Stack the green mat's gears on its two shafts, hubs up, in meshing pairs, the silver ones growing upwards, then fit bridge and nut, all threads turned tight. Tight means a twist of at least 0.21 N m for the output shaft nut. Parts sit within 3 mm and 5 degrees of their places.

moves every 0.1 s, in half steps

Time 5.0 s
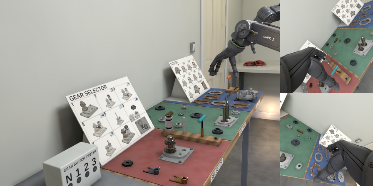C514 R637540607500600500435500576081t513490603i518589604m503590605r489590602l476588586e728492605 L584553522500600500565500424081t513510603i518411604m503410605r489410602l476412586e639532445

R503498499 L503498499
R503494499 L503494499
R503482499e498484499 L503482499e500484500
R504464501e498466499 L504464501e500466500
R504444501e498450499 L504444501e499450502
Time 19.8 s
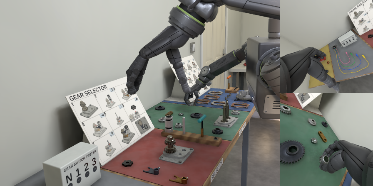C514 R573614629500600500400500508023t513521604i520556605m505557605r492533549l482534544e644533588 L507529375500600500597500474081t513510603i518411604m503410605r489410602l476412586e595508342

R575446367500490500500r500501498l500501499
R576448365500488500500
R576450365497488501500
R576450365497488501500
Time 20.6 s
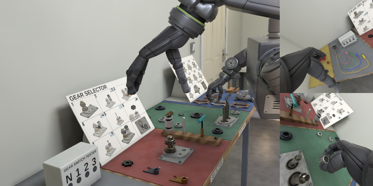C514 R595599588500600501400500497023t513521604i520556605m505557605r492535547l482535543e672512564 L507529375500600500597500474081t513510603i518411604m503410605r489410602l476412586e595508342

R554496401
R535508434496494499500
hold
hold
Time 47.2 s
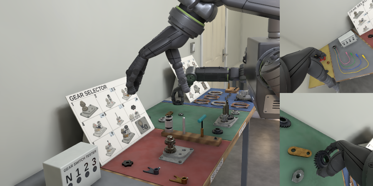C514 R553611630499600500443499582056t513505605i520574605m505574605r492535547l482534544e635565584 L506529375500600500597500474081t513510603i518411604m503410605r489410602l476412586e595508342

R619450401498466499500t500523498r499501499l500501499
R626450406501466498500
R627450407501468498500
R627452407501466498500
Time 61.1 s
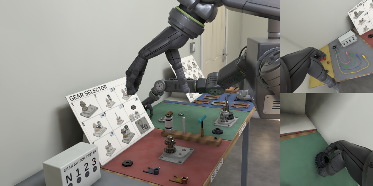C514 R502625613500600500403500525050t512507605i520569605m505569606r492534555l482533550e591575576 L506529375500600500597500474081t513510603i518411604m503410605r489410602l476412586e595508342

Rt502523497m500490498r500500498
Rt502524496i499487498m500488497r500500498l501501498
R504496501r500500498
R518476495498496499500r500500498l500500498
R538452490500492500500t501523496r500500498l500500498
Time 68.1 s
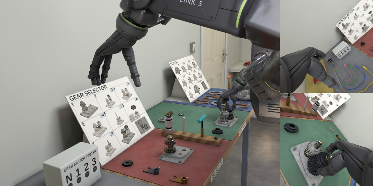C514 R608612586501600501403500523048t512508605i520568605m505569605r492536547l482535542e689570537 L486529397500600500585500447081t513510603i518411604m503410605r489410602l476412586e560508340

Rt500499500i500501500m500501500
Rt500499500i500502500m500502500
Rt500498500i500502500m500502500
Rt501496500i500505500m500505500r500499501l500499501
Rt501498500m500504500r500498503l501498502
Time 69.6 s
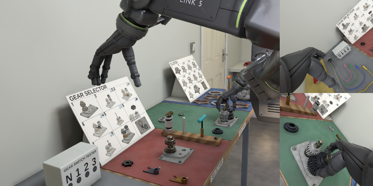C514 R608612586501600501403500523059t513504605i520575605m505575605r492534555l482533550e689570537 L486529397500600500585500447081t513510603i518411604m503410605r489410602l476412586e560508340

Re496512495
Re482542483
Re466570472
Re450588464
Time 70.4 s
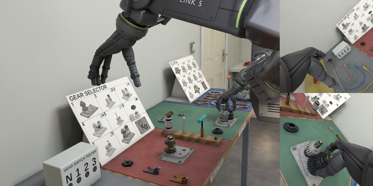C514 R608612586500600501403500523059t513504605i520575605m505575605r492534555l482533550e679587530 L485529397500600500585500447081t513510603i518411604m503410605r489410602l476412586e560508340

hold
hold
hold
R500476500t500498500i499502500m500502500e510484514
R497448501e523462530
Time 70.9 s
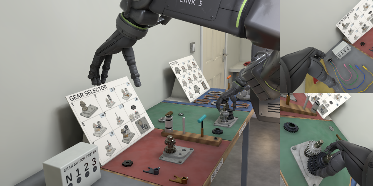C514 R608612586501600501403500523059t513504605i520575605m505575605r492534555l482533550e678588530 L486529397500600500585500447081t513510603i518411604m503410605r489410602l476412586e560508340

R489412502i500501500e535428555
R474390502e537398578
R442394507500496500500e520382600
R411414510497492501500
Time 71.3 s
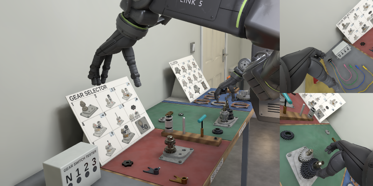C514 R605597587501600502403500523062t513502605i520576605m505577605r492534555l482533550e683575540 L486529397500600500585500447081t513510603i518411604m503410605r489410602l476412586e560508340

R383454513497490501500
R369488516499490502500
R379512515499492502500
R397522513501492503500
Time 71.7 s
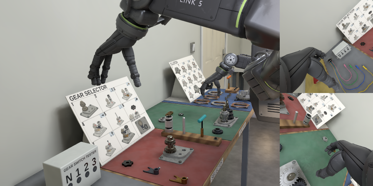C514 R586592589501600500401501517062t513502605i520576605m505577605r492534555l482533550e676560558 L485529397500600500585500447081t513510603i518411604m503410605r489410602l476412586e560508340

R415526513e441420564
R420530516501496503500e433476546
R413534519502496501500e413546529
R398540519
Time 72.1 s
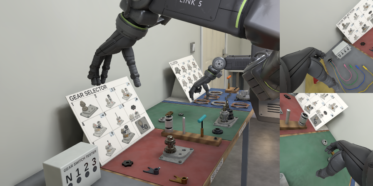C514 R574596591501600500401501515062t513502605i520576605m505577605r492534555l482533550e666554566 L485529397500600500585500447081t513510603i518411604m503410605r489410602l476412586e560508340

R379546515502492501500
R366552514501492503500
R360556512502490501500
R358558511502490501500
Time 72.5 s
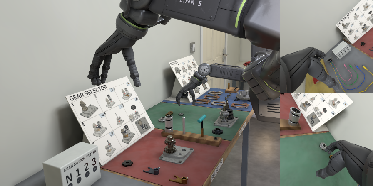C514 R554604595501600499401501512062t513502605i520576605m505577605r492534555l482533550e646569567 L485529397500600500585500447081t513510603i518411604m503410605r489410602l476412586e560508340

R361560510502490501500
R365560511502490501500
R381562509502490501500
R402560506
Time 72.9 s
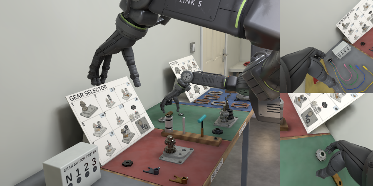C514 R536613597501600499400501508062t513502605i520576605m505577605r492534555l482533550e623575564 L485529397500600500585500447081t513510603i518411604m503410605r489410602l476412586e560508340

R434542502503494502500
R465524498
hold
R497502498502498501500
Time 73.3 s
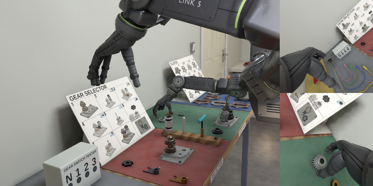C514 R526619598500600500400500505062t513502605i520576605m505577605r492534555l482533550e613575562 L485529397501600500585500447081t513510603i518411604m503410605r489410602l476412586e560508340

hold
hold
hold
R503512499t500503500i500497500m500497500
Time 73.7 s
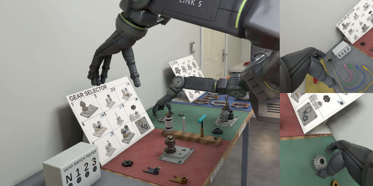C514 R525620598500600500400500504062t513502605i520576605m505577605r492534555l482533550e613575562 L485529397501600500585500447081t513510603i518411604m503410605r489410602l476412586e560508340

R503524499i500498500m500498500
R504530501t500511500i499494500m500494499r500500499l501500499
R503528499t500503500i500496500m500496500r500500501l501500500
R503520499t500506500i500492500m500492500
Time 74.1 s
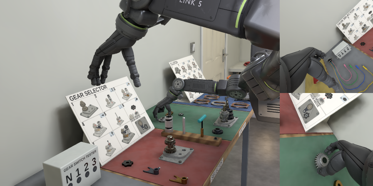C514 R526623598500600500400500504050t513509605i520571605m505572605r492534555l482533549e612577561 L485529397500600500585500447081t513510603i518411604m503410605r489410602l476412586e560508340

R503512499t500498500i500495500m500495501l500500501
Ri500499500m500500501
R503504499t500509500i500497500m500497500r500500499
Rt501519498i499493499m500493498r500500497l500500498
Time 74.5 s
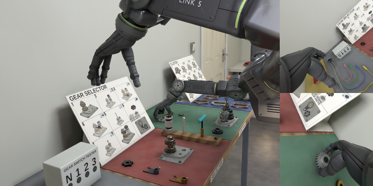C514 R526625598500600500400500504050t513507605i520569605m505569606r492534556l482533550e612577560 L485529397501600500585500447081t513510603i518411604m503410605r489410602l476412586e560508340

Rt501525496i499489499m500490497
Rt501522496m500489497l501500498
Rt501523495i499487498m500487497r500500498l501500498
R506496499r500500498
R521476494r499500498l500500498
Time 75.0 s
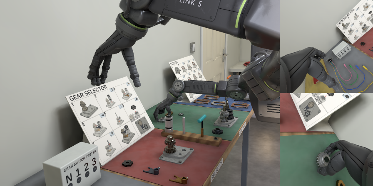C514 R526625597500600500400500504045t513510604i520567605m505568605r492534552l483533547e612577560 L485529397500600500585500447081t513510603i518411604m503410605r489410602l476412586e560508340

R547454488500498500500t501523496r499500498l500500498
R579436478500496500500
R609430470r500500498l500500498
R630430464500494500500
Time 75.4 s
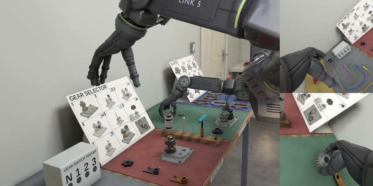C514 R535618595500600501400500503045t513510604i520567605m505568605r491534550l482533545e625577563 L485529397501600500585500447081t513510603i518411604m503410605r489410602l476412586e560508340

R640434459
R644438457498494499500r500501498l500501499
R643440456498494499500
R634444458498494499500e647394507
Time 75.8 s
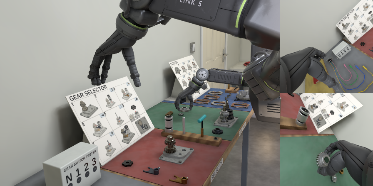C514 R556608589499600501400499501045t512510604i520567605m505568605r492534548l482534543e649570566 L485529397501600500585500447081t513510603i518411604m503410605r489410602l476412586e560508340

R627448462498494499500e633358507
R604454459498492499500e605366501
R587460464e583446476
R574466468e565518457
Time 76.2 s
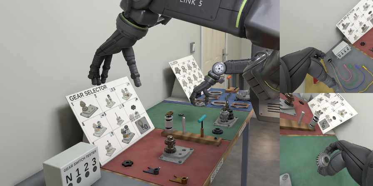C514 R574601584499600501400499498045t512510604i520567605m505568605r492534548l482534543e668552565 L486529397500600500585500447081t513510603i518411604m503410605r489410602l476412586e560508340

R573470477
R584472479498498499500
R606472475500496500500e569558419
R621478470501494498500e577542410
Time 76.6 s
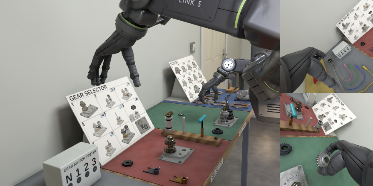C514 R585597580499600500400499496045t512510604i520567605m505568605r492534548l482534543e677562556 L485529397501600500585500447081t513510603i518411604m503410605r489410602l476412586e560508340

R615500471e573534409
R590520476
R558524486
hold
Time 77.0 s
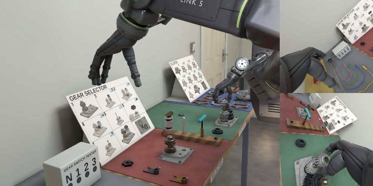C514 R600598575499600501400499494045t512510604i520567605m505568605r492534548l482534543e687567543 L486529397500600500585500447081t513510603i518411604m503410605r489410602l476412586e560508340

hold
hold
hold
Rt503524496i499489499r500501499l500501499
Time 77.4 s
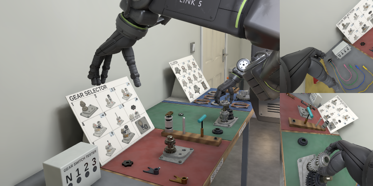C514 R602599575500600501400500494045t512510604i520567605m505568605r492535547l482534543e687567542 L485529397500600500585500447081t513510603i518411604m503410605r489410602l476412586e560508340

R501502498
R501512498
R501522496503500499500
R501530498
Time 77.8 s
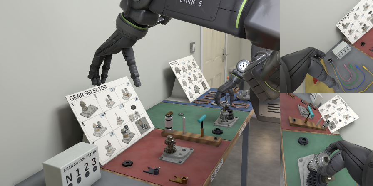C514 R602601575500600501400500494045t514510605i520567605m505568605r492535547l482535542e688568542 L485529397500600500585500447081t513510603i518411604m503410605r489410602l476412586e560508340

R501534498
R501536498
R501532498t500516498i499492499m500492498
Rt500504500i500498500m500498500
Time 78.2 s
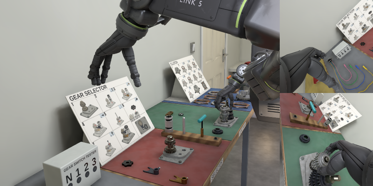C514 R602607575500600502400500494046t513509605i520567605m505568605r492535547l482535542e688569540 L485529397500600500585500447081t513510603i518411604m503410605r489410602l476412586e560508340

Rt500499500i500501500m500501500
Rt501499500i500502500m500501500
Rt501499500i500502500m500502500
Rt500498500i500502500m500502500
Rt500495500i500504500m500505500r500500501l500500501
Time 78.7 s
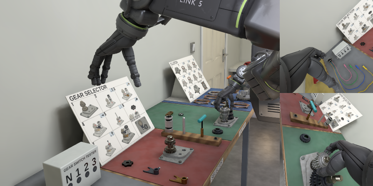C514 R602607575500600502400500494051t514507605i520570605m505571605r492535547l482535542e688569540 L486529397500600500585500447081t513510603i518411604m503410605r489410602l476412586e560508340

Rt499497500r500499503l500499502
Rt499499500m500502500r500499506l501498505
R500490500t499500500i500502500l500499503
R500466500
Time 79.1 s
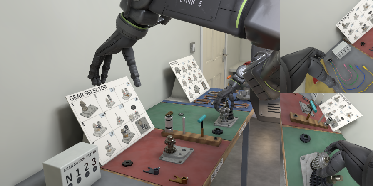C514 R602607575500600502400500494057t513504605i520574605m505575605r492534552l482533546e688569540 L486529397500600500585500447081t513510603i518411604m503410605r489410602l476412586e560508340

R496446492500496500500r500500502l500500501
R484448470500486500500r500500502
R467470444497474501500
R452514420497462501500r500500502l500500501e484484530
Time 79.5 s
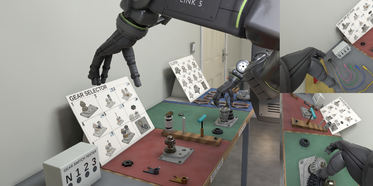C514 R600600572500600502401500488058t513504605i520575605m505574605r492534554l482533547e687568542 L486529397500600500585500447081t513510603i518411604m503410605r489410602l476412586e560508340

R444550404497456501500l500500501e478484536
R441576398498456499500l500500501
R442588399498458499500l501500502
R451588412499460502500
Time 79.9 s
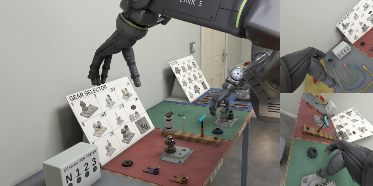C514 R592608559500600501405501469058t513504605i520575605m505574605r492534555l482533548e683565549 L485529397500600500585500447081t513510603i518411604m503410605r489410602l476412586e560508340

R462576431499464502500
R478552457499474502500
hold
hold
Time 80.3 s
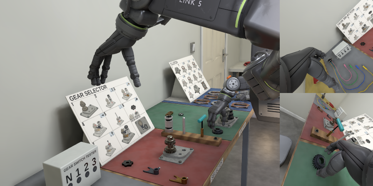C514 R586619548500600500412500452058t513504605i520575605m505574605r492534556l482533550e677566553 L485529397500600500585500447081t513510603i518411604m503410605r489410602l476412586e560508340

hold
hold
hold
R500514500t500503500i500497500m500497500
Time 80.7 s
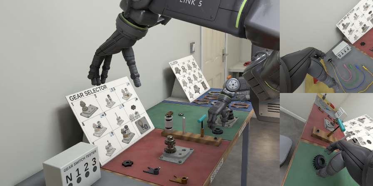C514 R585619548500600500413500451058t513504605i520575605m505574605r492534556l482533550e677566554 L485529397500600500585500447081t513510603i518411604m503410605r489410602l476412586e560508340

R500524500i499498500m500498500
R500530500t500511500i499495500m500495499r500500498l500500499
R501528498t500503500i500496500m500496500r500499500l500499500
R503520499t500506500i500491500m500492500
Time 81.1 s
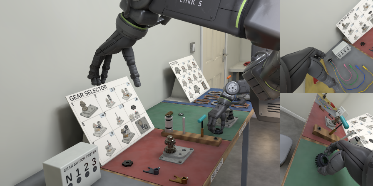C514 R585624548500600500413500451047t513510605i520569605m505569605r492534555l482533549e677568553 L485529397500600500585500447081t513510603i518411604m503410605r489410602l476412586e560508340

R503514499t500501500i500499500m500499500r500500501l500500501
Rt501508499i500498500m500498500r500501499l500501499
Rt501510499r500500498
Rt500512498i500495499m500495499r500500497l500500498
